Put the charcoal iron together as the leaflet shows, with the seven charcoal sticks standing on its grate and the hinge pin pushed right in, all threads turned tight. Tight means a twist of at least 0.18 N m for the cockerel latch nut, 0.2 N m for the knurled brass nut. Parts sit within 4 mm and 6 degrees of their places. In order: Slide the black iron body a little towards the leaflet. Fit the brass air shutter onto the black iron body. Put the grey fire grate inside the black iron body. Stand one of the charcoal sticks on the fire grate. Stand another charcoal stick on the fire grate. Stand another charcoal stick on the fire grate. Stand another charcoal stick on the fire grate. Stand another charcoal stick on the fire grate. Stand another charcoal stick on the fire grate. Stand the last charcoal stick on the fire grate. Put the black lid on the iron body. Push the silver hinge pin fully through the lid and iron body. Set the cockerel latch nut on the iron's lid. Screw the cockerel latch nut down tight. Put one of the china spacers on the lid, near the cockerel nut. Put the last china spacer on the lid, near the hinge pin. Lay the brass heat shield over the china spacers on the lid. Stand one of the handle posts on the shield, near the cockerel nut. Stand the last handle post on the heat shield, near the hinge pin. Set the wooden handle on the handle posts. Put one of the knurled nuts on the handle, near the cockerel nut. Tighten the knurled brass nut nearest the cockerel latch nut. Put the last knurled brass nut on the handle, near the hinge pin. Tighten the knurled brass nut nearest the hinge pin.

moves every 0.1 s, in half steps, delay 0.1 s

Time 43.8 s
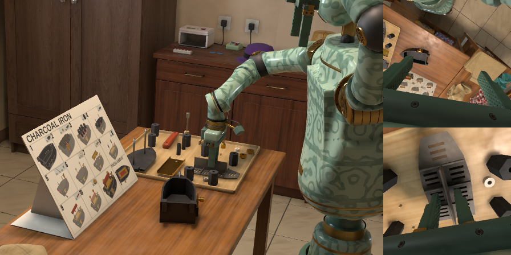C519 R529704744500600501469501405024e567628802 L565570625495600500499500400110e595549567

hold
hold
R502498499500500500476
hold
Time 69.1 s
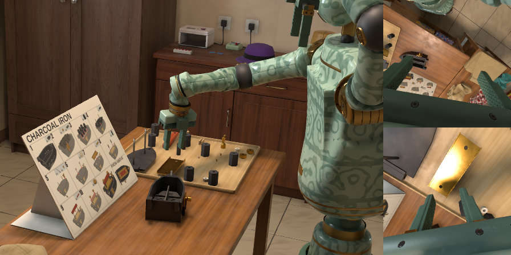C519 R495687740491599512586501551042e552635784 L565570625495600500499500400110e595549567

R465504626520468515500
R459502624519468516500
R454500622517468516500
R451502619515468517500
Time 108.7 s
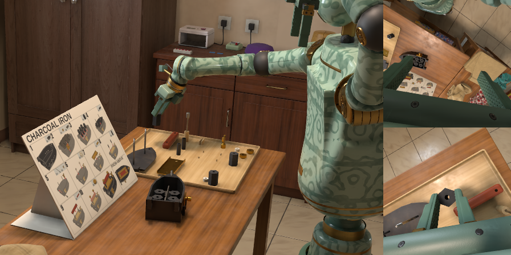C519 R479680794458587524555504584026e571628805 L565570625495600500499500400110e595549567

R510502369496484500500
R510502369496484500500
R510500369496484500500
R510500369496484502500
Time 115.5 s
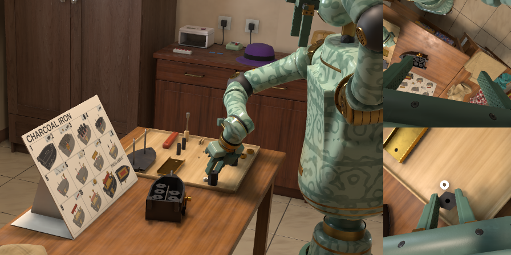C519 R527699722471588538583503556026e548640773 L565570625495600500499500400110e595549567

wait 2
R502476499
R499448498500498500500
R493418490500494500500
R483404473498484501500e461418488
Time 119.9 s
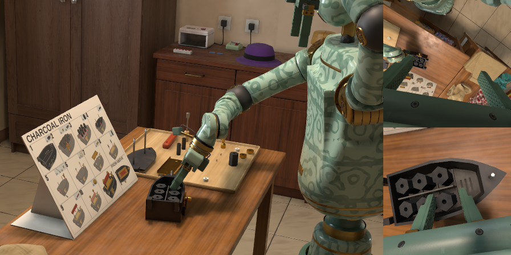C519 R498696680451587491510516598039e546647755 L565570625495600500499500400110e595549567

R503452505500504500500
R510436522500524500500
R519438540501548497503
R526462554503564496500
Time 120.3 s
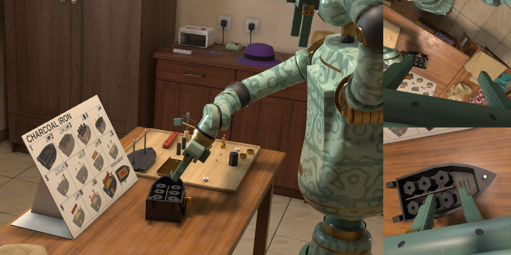C519 R499687683451587494517516597039e545644756 L565570625495600500499500400110e595549567

R531490560503574496500
R536506565503578496500
R537508564503578496500e482466500
R537506562505578496500e465426506
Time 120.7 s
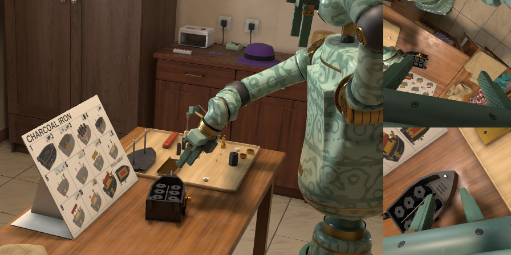C519 R505683695456588519562515577042e544643755 L565570625495600500499500400110e595549567

R537504564505578496500e461408507
R539504563502580495500e472420511
R540506561500580496500
R542506560500578496500
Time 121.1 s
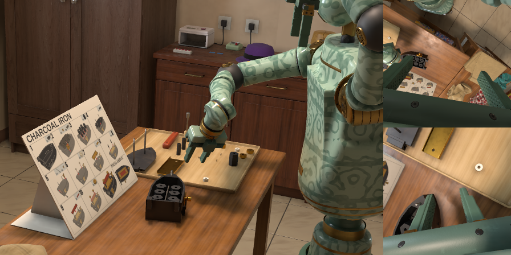C519 R513684708474588541594512532042e538628758 L565570625495600500499500400110e595549567

R541504558499578494500
R542504555499578494500
R541504553500578496500
R541506553500578496500e515486550
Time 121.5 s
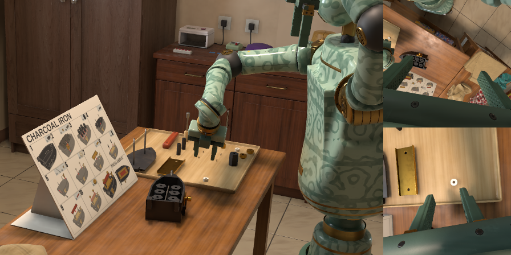C519 R521685720502588547597510477042e537619764 L565570625495600500499500400110e595549567

R542506551497578495500e521494559
R541506549496578497500e527494565
R539504548496578497500e533494569
R536504547496576497500e541496571
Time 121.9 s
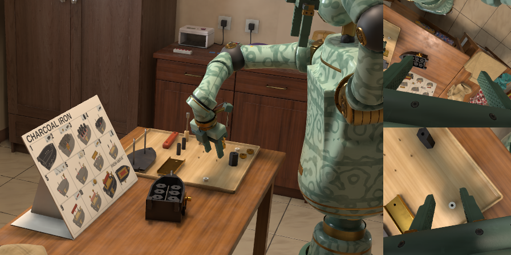C519 R530687731528589537569508428042e541616776 L565570625495600500499500400110e595549567

R535504545496576497500e551506575
R535504545496576497500e559508576
R533506546497576499500e568504576
R531506545497576499500
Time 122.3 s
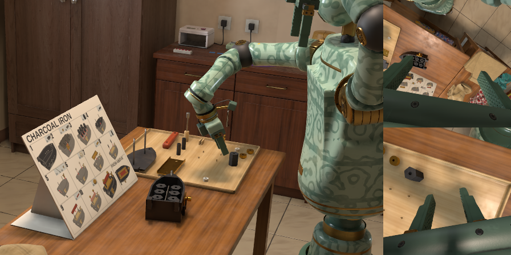C519 R537688741544589513519505402042e552617792 L565570625495600500499500400110e595549567

R531504545496576500500
R528504544496574500500
R526506545496574502500
R523506544498572501500
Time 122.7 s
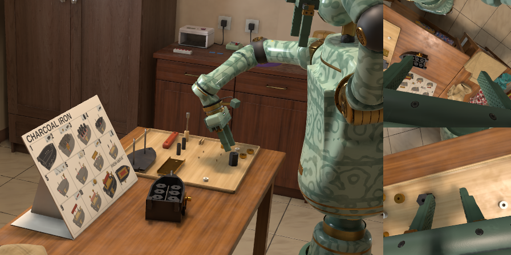C519 R544689751544589485463503407042e569616807 L565570625495600500499500400110e595549567

R522504541498566501500
R516502532498552501500
R511500523498534501500
R505500511498516501500
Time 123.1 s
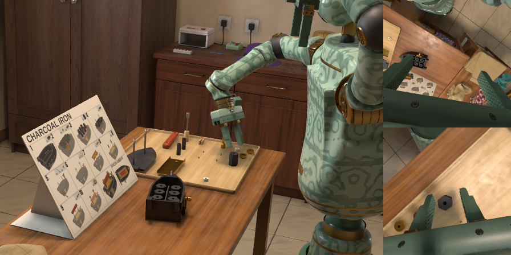C519 R548690759531589466424502435042e587613816 L565570625495600500499500400110e595549567

R502500504
hold
R500500500500500500500
hold
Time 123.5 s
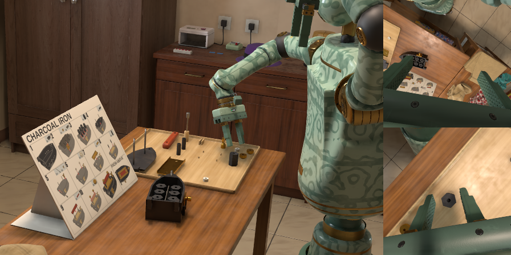C519 R549690761528589463419501441042e590612817 L565570625495600500499500400110e595549567

hold
R501500506499496498500
R499504512498492496500
R500520509
R499534503
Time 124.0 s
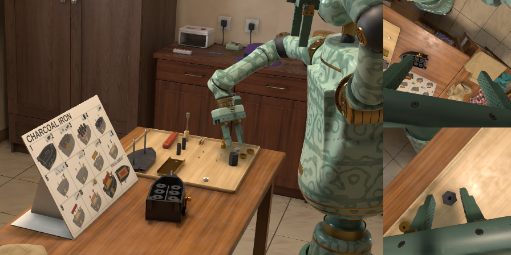C519 R549691762531588463422501438042e590613817 L565570625495600500499500400110e595549567

R500540500
R500536500
R501520502
R500506500
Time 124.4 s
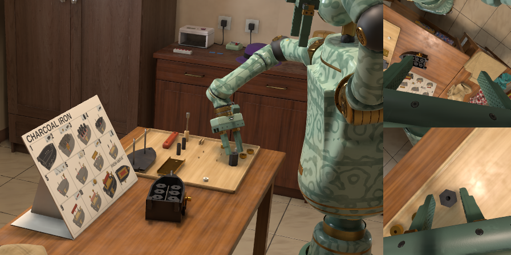C519 R549699762531588463422502438042e587615815 L565570625495600500499500400110e595549567

hold
hold
R500498500500498500480
hold
hold
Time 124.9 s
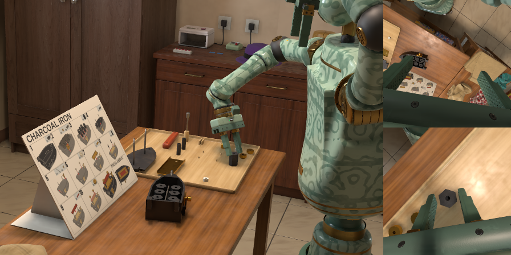C519 R549699762531588463422502437026e587616815 L565570625495600500499500400110e595549567

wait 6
R500498500
hold
hold
hold
R502476499
R502450499
R501418497
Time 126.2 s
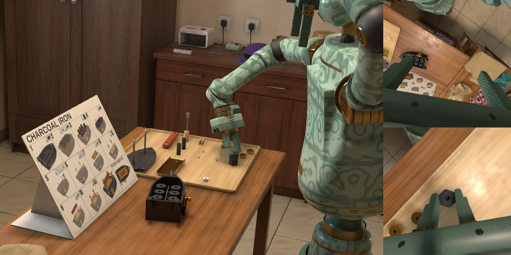C519 R548697762531588464422502437026e587615816 L565570625495600500499500400110e595549567

R497398490499502498500
R476402465499504498500
R455426435501506497500
R437458410501508497500e412496469
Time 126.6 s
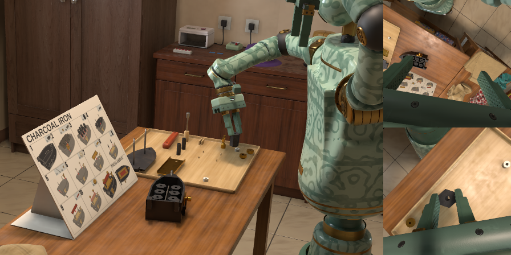C519 R546679760530588463421501439026e590610817 L565570625495600500499500400110e595549567

R427484399499508498500e399504455
R424496397498510501500
R425500394498510501500
R425500394498510501500
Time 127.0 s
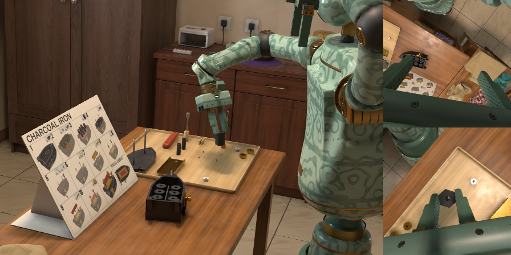C519 R532673739530588462418503443026e569611808 L565570625495600500499500400110e595549567

R425500394498512501500
R423498395499512503500
R423498395501510502500
R423498395500510500500
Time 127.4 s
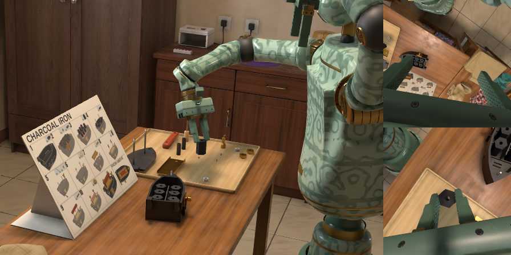C519 R516673717527588460414504450026e551613791 L565570625495600500499500400110e595549567

R426502396498512501500
R428508401499512503500
R437518415499510503500
R460530444
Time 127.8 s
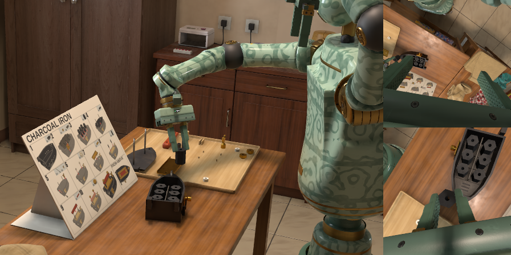C519 R500674695525587458410505456026e538614769 L565570625495600500499500400110e595549567

R482536477
R496526495
hold
R500502500
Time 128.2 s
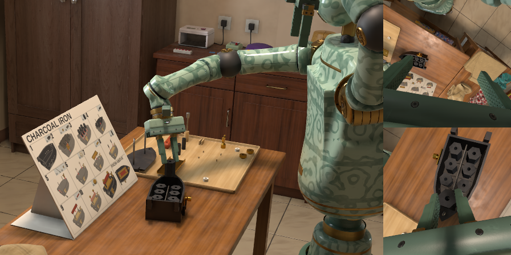C519 R495680688523587457409504458026e536618759 L565570625495600500499500400110e595549567

hold
R501502502
R502516504
R504532505
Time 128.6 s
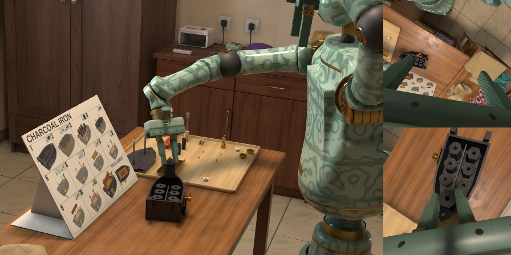C519 R495680688523588457409504458026e536619759 L565570625495600500499500400110e595549567

R504544505
R502546504
R501544502
R501538502
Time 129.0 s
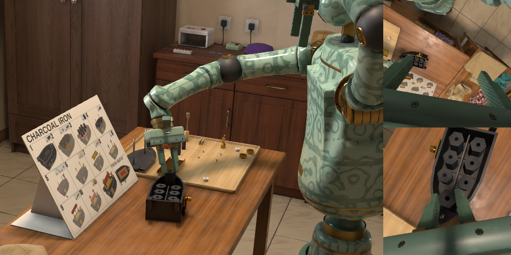C519 R496689688523587457409504458026e537624758 L565570625495600500499500400110e595549567

R500530500
R500520500
R500510500
hold
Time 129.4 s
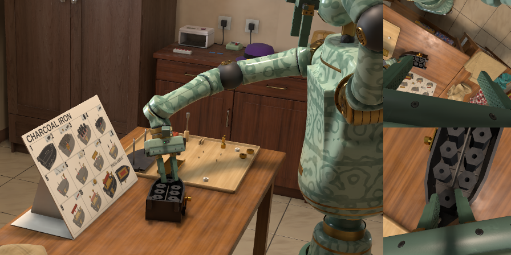C519 R495696688523587457409504458026e537627756 L565570625495600500499500400110e595549567

hold
R501502502502500499500
hold
hold
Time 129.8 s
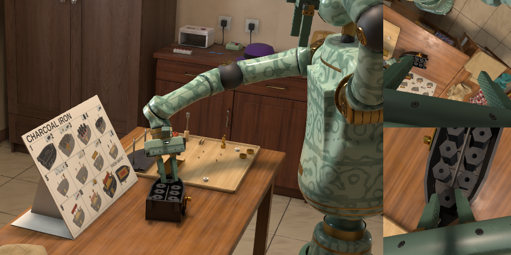C519 R495696688523587457409504458026e537627756 L565570625495600500499500400110e595549567

R500500500500500500500
hold
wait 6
R500500500500500500513
hold
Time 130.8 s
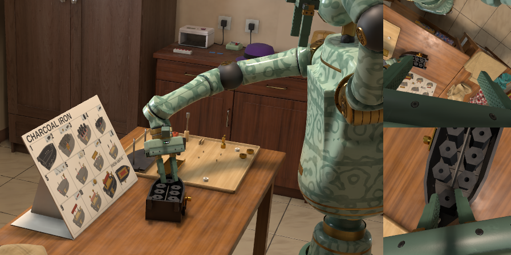C519 R495696688523587457409504458026e537627756 L565570625495600500499500400110e595549567

hold
R503484501
R504462503500498500500
R504442513501484502500
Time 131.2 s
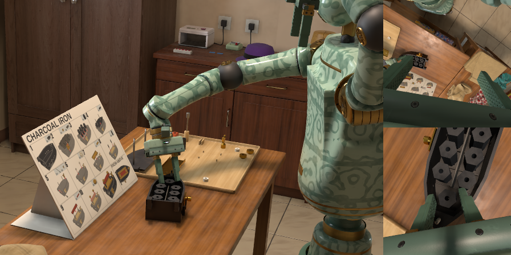C519 R495695688524587458409504458039e537627756 L565570625495600500499500400110e595549567

R511430528501462502485
R514444542503442501500
R514472553504430503500
R515492559504424503500
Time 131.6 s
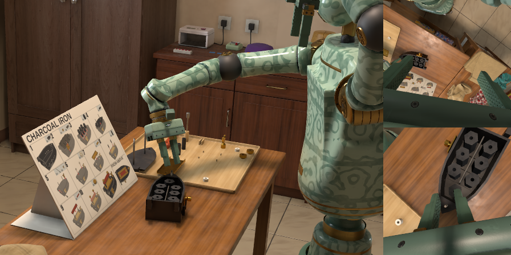C519 R497682694532588465422503437024e536620758 L565570625495600500499500400110e595549567

R514496562502422504500
R510496562502422504500
R507498561502422504500
R504498560502422504500
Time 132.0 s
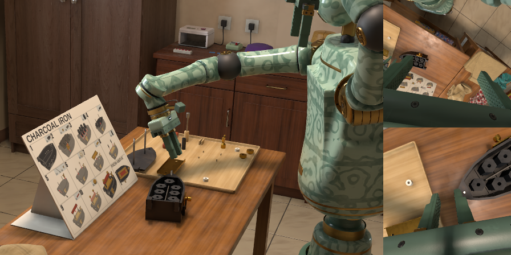C519 R499681707543590487467502406024e535619755 L565570625495600500499500400110e595549567

R503498561502422504500
R498496561502422504500
R494498561502422504500
R491498560500422504500
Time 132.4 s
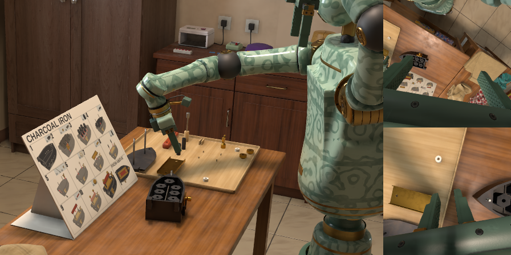C519 R499680720540591511524502403024e535619756 L565570625495600500499500400110e595549567

R489498556499422503500
R485496556499424503500
R480496556499424503500
R477496553498424501500
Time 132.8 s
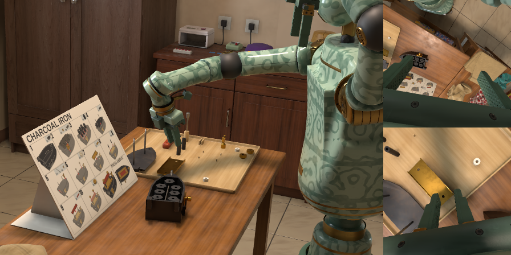C519 R496680732526592530573502431024e537621763 L565570625495600500499500400110e595549567

R473496551496424502500
R470496552496424502500
R470496552498424501500e530540539
R468496549498424501500e532540535
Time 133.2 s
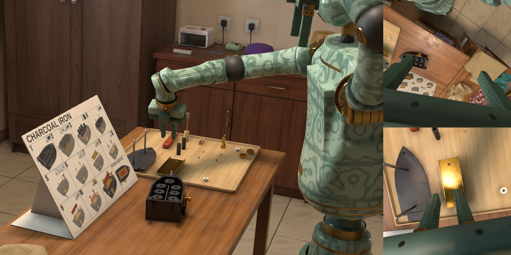C519 R490679743506593536598501481024e542626772 L565570625495600500499500400110e595549567

R465498548498424501500e532530535
R463496547498422501500
R462496545498422501500
R459496544499424498500
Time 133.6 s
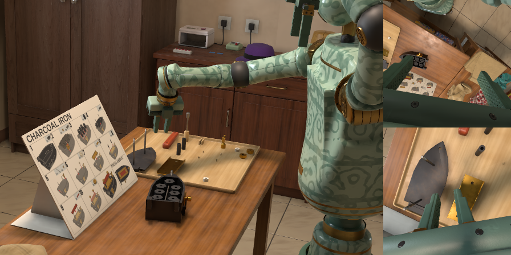C519 R483679754487594532593500537024e548633780 L565570625495600500499500400110e595549567

R459496544499424498500
R460496541497424499500
R462494540497426499500
R467496533499440498500
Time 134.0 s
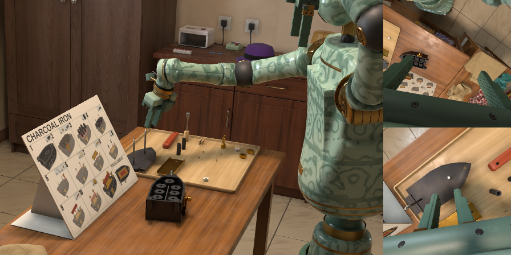C519 R474678763475595519559500581024e553633786 L565570625495600500499500400110e595549567

R477496522500458500500
R487498511498476501500
R495498504498490501500
hold
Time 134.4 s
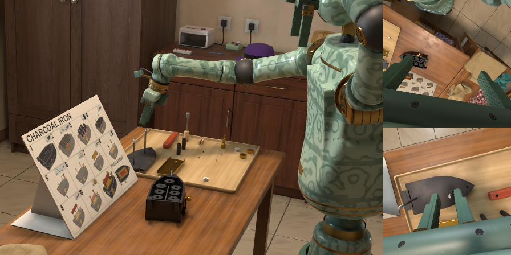C519 R469678768472596509529500596024e553632787 L565570625495600500499500400110e595549567

hold
R507502497501502497500
R512506497500502496500
R508520498
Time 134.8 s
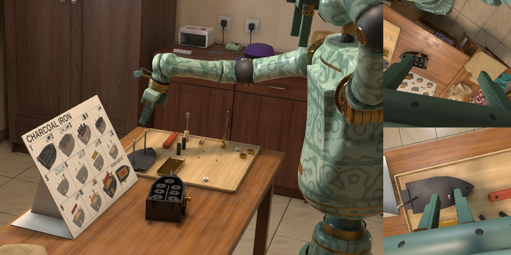C519 R469678768472596508529500596024e553632787 L565570625495600500499500400110e595549567

R502536499
R500548500
R500552500
R502550499
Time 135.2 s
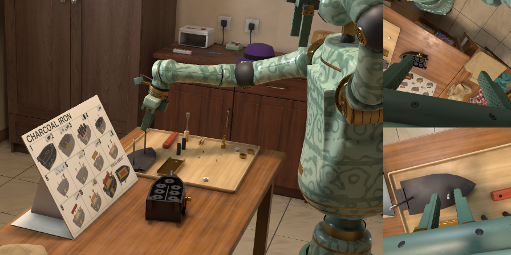C519 R470685768474596508529500596024e554635786 L565570625495600500499500400110e595549567

R502548499
R500546500
R500544500
R500540500
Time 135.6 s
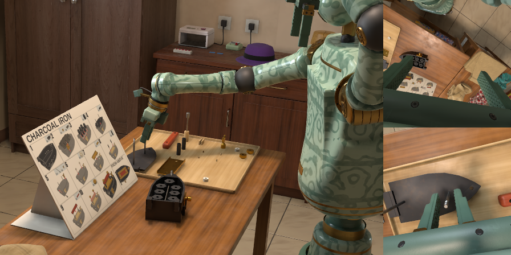C519 R470696768474596508529500596024e555639784 L565570625495600500499500400110e595549567

R500534500
R501520502
hold
hold
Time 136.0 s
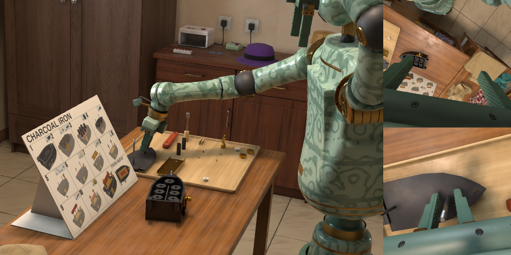C519 R470703768474596508529500596024e555641782 L565570625495600500499500400110e595549567

hold
R500498500500502500476
hold
hold
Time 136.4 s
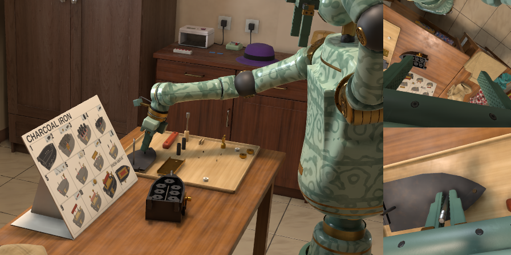C519 R470703768474596508530500595005e555641782 L565570625495600500499500400110e595549567

hold
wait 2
R502476499
R503448496
R503412488498498501500
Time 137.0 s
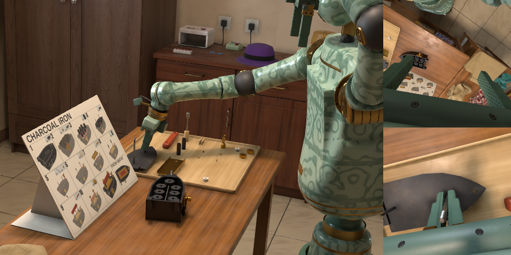C519 R471701768474596510530498595006e555641782 L565570625495600500499500400110e595549567

R510390471
R524408433496496502500
R537446400496494502500
R543474382496492502500
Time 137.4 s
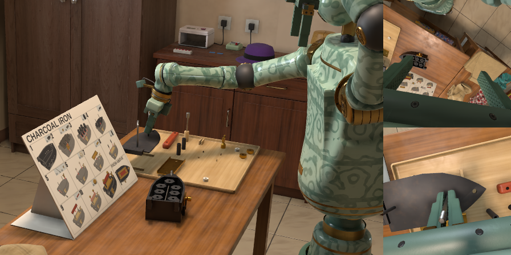C519 R474683759474596509527498596006e554636786 L565570625495600500499500400110e595549567

R544484375496490502500
R546490374496490500500
R546490374496492500500
R547488376494492501500
